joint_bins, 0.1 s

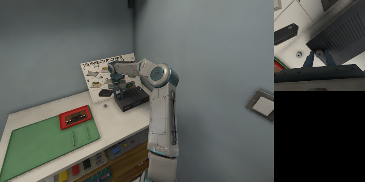R joints 43 52 58 79 -44 73 -130, 645 -107 927, 0 -1 -100, -52 -85 0, 34. Torso joints 458. Base. Camera -1 107 1483, 69 -39 -61, -49 -87 0

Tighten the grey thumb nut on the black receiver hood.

128 127 128 128 128 128 127 78 128 128 128 128
